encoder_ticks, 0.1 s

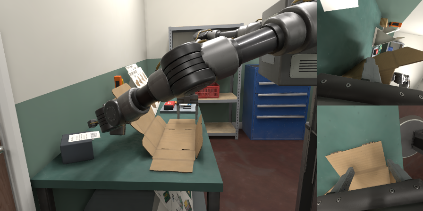R joints 90 34 -122 108 -51 -6 69, 463 -215 32, 0 18 -98, -100 -3 0, 85. L joints 74 33 -109 59 4 48 -22, 674 145 124, 17 -93 -33, 0 -33 94, 0. Torso joints 811. Base. Camera 329 951 396, 24 -94 -24, -97 -23 -4
3076,2439,665,3282,1473,1983,2831,85,2888,2421,809,2722,2094,2591,1795,0,811,0,0,2048

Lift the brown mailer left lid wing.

3062,2428,667,3207,1482,2015,2782,85,2889,2423,808,2727,2094,2587,1795,0,811,0,0,2048
